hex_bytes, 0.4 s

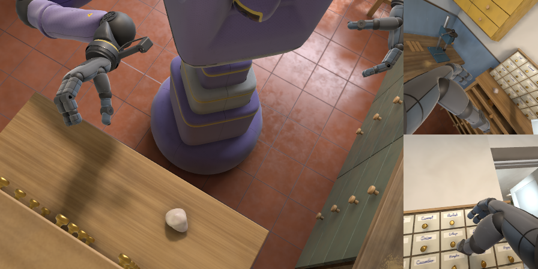R -137 672 285, 14 30 -95, -68 -67 -31, 53, tips 17 7 106, 26 76 107, 7 76 107. L 391 696 468, -91 32 -26, -36 -32 88, 83, tips 17 11 104, 26 -92 107, 7 -92 107. Camera 1074, 8 93 36, 100 -9 0

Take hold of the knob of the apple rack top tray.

63B3DF8C173A81B4D74CE8008008008008008008008008007FF8027FD800800800000800800800800800800800800800
